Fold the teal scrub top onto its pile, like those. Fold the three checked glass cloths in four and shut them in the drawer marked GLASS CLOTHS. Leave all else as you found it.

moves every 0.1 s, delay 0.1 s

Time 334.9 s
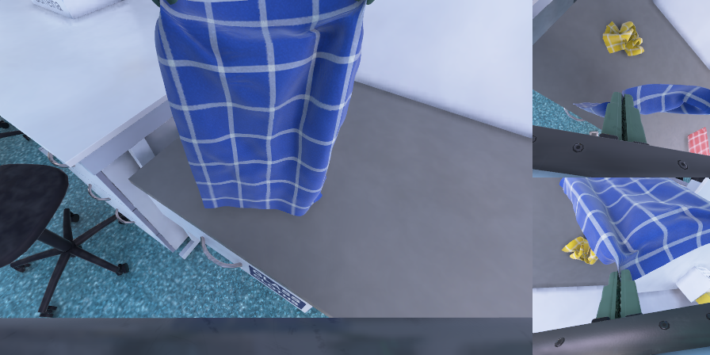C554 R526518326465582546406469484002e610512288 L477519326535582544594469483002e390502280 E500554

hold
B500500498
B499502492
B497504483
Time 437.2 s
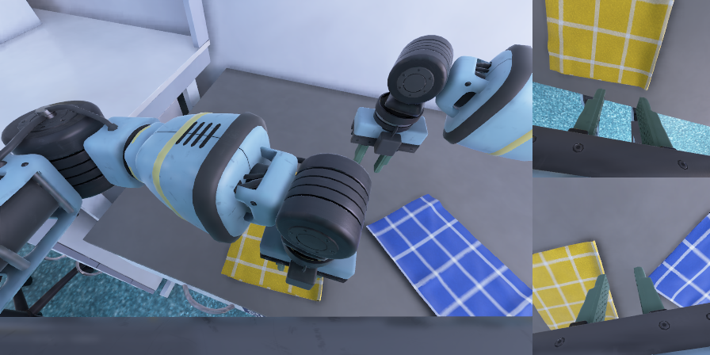C554 R557596331500600500597500477036e619551284 L511597281500600500596500471041e437551304 E500554

R511492483 L466493505
R511492482500498500500 L463495505499502501503
R511494480500498500500 L460496505
R511495479499498500504 L458497506500502500503
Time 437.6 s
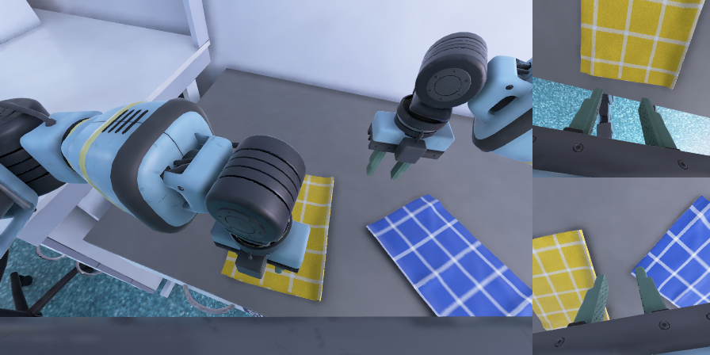C554 R562592323500600501598500479036e625549278 L496594283500600500595500468047e420550302 E500554

R511497478499498500500 L456498506500502500500e451494485
R510498479500498500500 L457499505500502501500
R506499487 L473499503
hold
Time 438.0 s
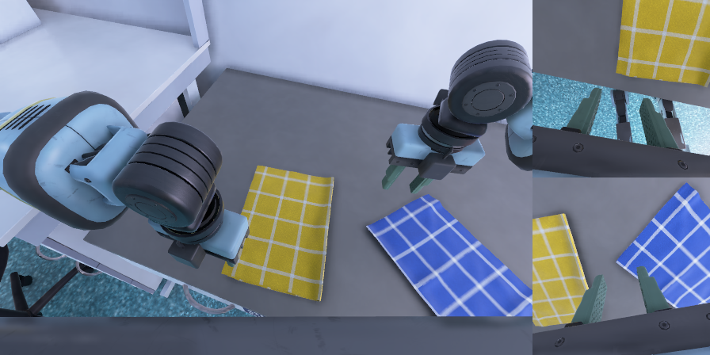C554 R567591314500600501598500482040e631548272 L477593285500600500594500466050e402549296 E500554

hold
hold
hold
hold
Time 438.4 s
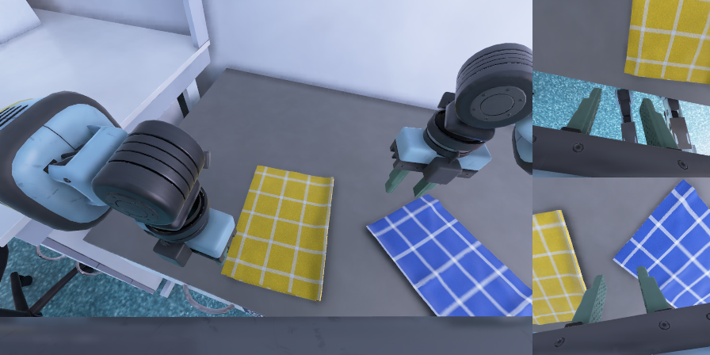C554 R567591314500600500598500482040e630548272 L477593285499600500594501465050e402549296 E500554

B499499502
R500500500 L500500500 B495495507
B489489515
B483484524
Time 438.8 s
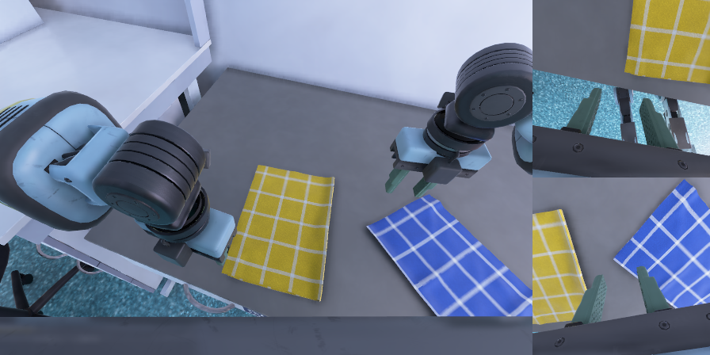C554 R567591313500600500598500482040e631548272 L477594285499600500594501465050e402548294 E500554

B477479532
B473474538
B470470544
B467467549
